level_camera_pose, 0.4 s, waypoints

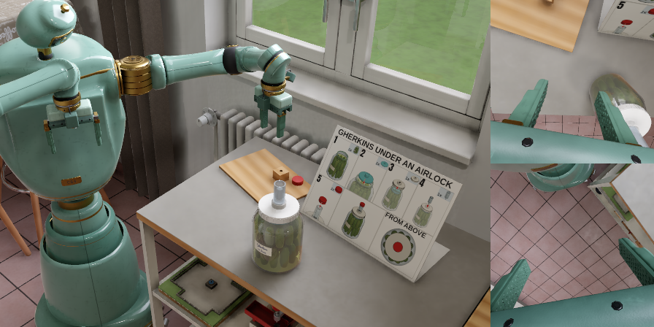R -456 854 1313, 0 100 0, 94 0 34, 110. L 81 868 1424, 1 100 -1, 63 -1 -78, 59. Base. Camera 1177, 0 57 82, 100 0 0
R386714578500600500594500534110 L520717606501600499563499422059 B500500500

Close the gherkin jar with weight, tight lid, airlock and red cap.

L530727625499600499593500462062
